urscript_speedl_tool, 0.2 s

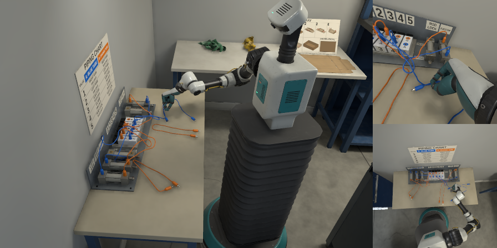R -99 949 1360, -15 94 -31, -91 -1 41, 0, tips 11 40 123, 17 48 124, 6 45 63, -10 43 57, -22 42 52. Base. Camera 1864, 1 61 79, 100 -2 0

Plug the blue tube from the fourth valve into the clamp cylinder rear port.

speedl(in_tool([0.000, 0.002, -0.007, 0.00, 0.00, 0.00]), a=5)
rq_move(255)
set_thumb([-0.004, 0.000, -0.002])
set_index([0.000, -0.001, -0.003])
set_middle([0.000, 0.000, 0.006])
set_ring([-0.001, -0.001, 0.007])
set_little([0.000, 0.000, 0.000])
set_base([0.000, 0.000, 0.00])
